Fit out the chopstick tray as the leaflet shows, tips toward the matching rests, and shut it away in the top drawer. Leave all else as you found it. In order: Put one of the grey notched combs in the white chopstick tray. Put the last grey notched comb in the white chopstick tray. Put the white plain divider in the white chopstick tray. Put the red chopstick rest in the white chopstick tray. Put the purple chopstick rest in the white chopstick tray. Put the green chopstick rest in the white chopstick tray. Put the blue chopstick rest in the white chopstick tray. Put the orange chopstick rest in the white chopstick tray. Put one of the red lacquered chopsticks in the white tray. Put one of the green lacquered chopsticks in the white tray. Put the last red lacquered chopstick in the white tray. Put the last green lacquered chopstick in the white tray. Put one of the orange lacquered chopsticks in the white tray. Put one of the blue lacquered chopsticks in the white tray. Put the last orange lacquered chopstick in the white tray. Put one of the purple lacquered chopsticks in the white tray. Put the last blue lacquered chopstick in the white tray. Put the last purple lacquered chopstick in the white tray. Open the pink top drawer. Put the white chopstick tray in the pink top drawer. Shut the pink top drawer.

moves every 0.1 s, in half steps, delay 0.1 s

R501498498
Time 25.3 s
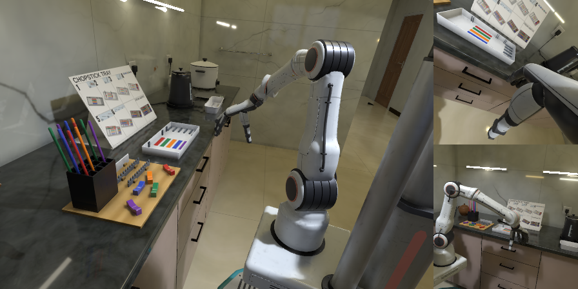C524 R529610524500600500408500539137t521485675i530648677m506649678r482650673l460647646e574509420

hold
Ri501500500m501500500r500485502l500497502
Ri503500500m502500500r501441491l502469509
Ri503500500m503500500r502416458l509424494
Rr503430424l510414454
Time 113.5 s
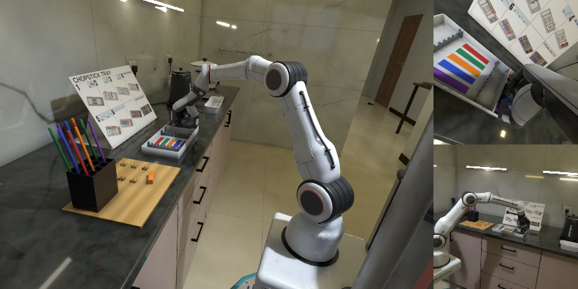C524 R472608529516598507404514524002t524549655i526580657m510564589r485560580l469559573e553525437

Rt500498500i500502500
Rt500497500i500503500
Rt500497500i499503500
Rt500496500i499506500m500499502r500499502l500499502
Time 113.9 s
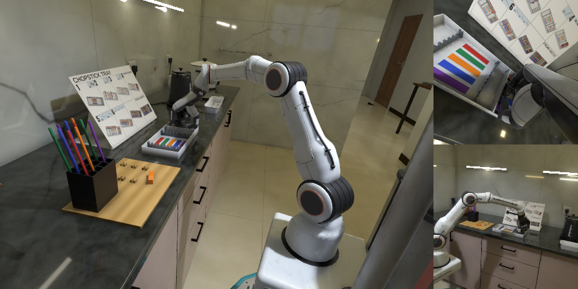C524 R472608529516598507404514524006t524547655i526583657m509564589r485560580l469559573e553525437

Rt500496500m500499508r500498506l500500504
Rt501498500m500497511r500499505l500499505
Rm499498510r500498509l502497508
R502494497t501498500i500502499m499500507
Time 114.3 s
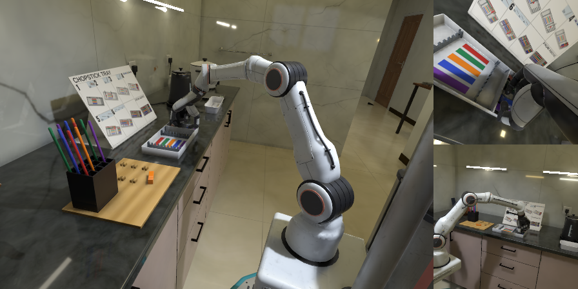C524 R472608529516598507404514524011t524544655i525588657m510562597r486559585l468559576e553525437

R500468493t500497500m500500503r500499507l501499503
R499444480t500499500m500501503r500500503l500500502
R492450442501500503500t500501500r500500502l500500502
R485474402501498506500t500502500
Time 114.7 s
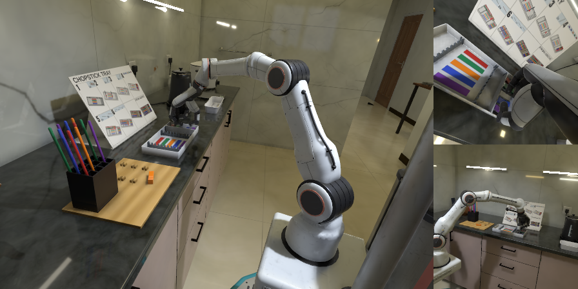C524 R472601526515599507404513525013t525542655i525590656m509562604r486557593l469556583e554524435

R482492378500498507500m500500501
R482494371497498508500
R482498371496498509500
R481498368495496511500
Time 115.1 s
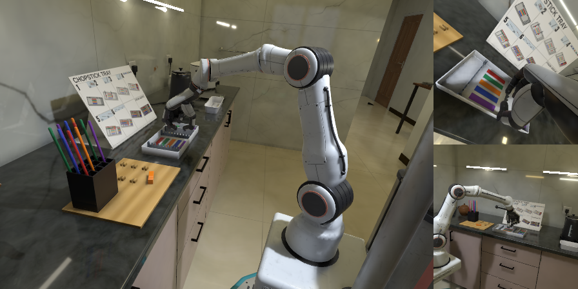C524 R468599500510599507403508523012t525543655i525590656m509562605r486557594l469556584e561514418

R482498366495496511500
R483496369497496512500
R482498371497496512500
R483498369495498511500
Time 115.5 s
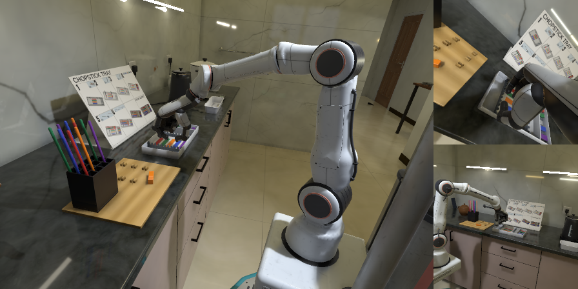C524 R463599475502600506402500521012t525543655i525590656m509562605r486557594l469556584e571508402

R482498371495498511500
R482498371495496511500
R481500373495496511500
R483500376495496508500
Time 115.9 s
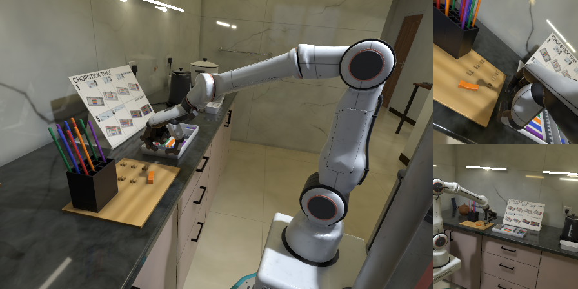C524 R458599442492600505402492519012t525543655i525590656m509562605r486557594l469556584e582507392

R485498399496498507500
R488496427
R495498461
R499498487497498501500
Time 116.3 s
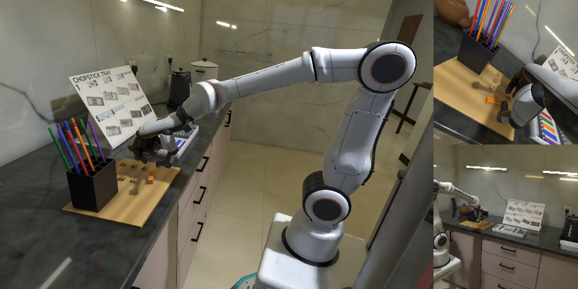C524 R455599422488599503402488518012t525543655i525590656m509562605r486557594l469556584e589507390

hold
hold
hold
hold
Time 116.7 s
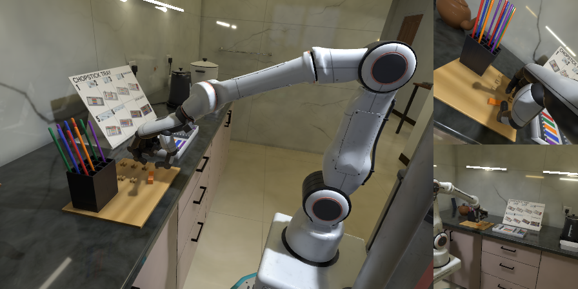C524 R455599422488599502402488518012t525543655i525590656m509562605r486557594l469556584e589507390

R501500503
R501502503
R501500503
hold
hold
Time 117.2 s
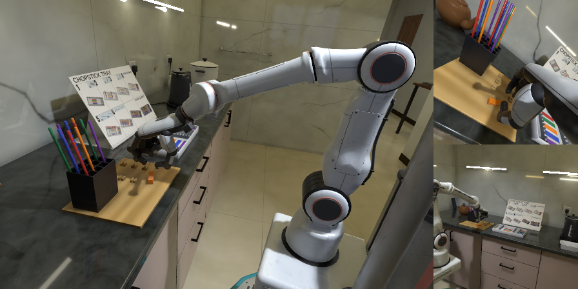C524 R455599422488599502402488518012t525543655i525590656m509562605r486557594l469556584e589507390

R502500501
R501504498500496500500
R502510494500486500500
R501514491500476500500
R502516489500470500500
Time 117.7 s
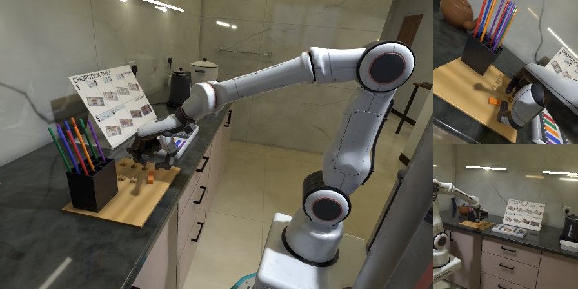C524 R455600422488599502402488513012t525543655i525590656m509562605r486557594l469556584e588507390

R500518488499468502500
R498520492499474502500
R499522494497482501500
R502522497
